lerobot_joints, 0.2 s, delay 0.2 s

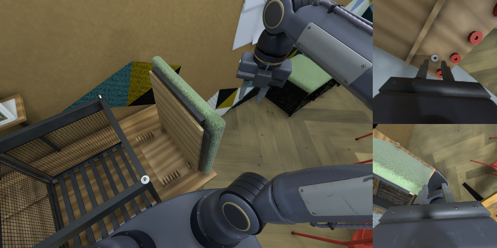R joints -17 -16 -14 102 -24 93 42, 289 -327 527, 3 0 -100, -64 -77 -2, 36. L joints 63 51 -28 86 33 28 -152, 130 655 52, -3 3 -100, -74 -67 0, 32. Torso joints 577. Base. Camera 38 -26 881, 53 -22 -82, -38 -92 0
{"right_j1.pos": -17.0, "right_j2.pos": -16.1, "right_j3.pos": -13.8, "right_j4.pos": 101.9, "right_j5.pos": -24.1, "right_j6.pos": 93.0, "right_j7.pos": 42.0, "right_grip.pos": 33, "left_j1.pos": 62.9, "left_j2.pos": 51.5, "left_j3.pos": -27.8, "left_j4.pos": 85.7, "left_j5.pos": 32.9, "left_j6.pos": 27.9, "left_j7.pos": -151.7, "left_grip.pos": 29, "t1.pos": 577.2, "forward.pos": 0.0, "left.pos": 0.0, "turn_left.pos": 0.0}

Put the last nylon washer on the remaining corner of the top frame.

{"right_j1.pos": -17.0, "right_j2.pos": -16.1, "right_j3.pos": -13.7, "right_j4.pos": 101.9, "right_j5.pos": -24.1, "right_j6.pos": 93.0, "right_j7.pos": 42.0, "right_grip.pos": 33, "left_j1.pos": 63.2, "left_j2.pos": 51.9, "left_j3.pos": -27.5, "left_j4.pos": 85.6, "left_j5.pos": 33.0, "left_j6.pos": 27.5, "left_j7.pos": -151.8, "left_grip.pos": 29, "t1.pos": 577.2, "forward.pos": 0.0, "left.pos": -0.1, "turn_left.pos": 0.0}
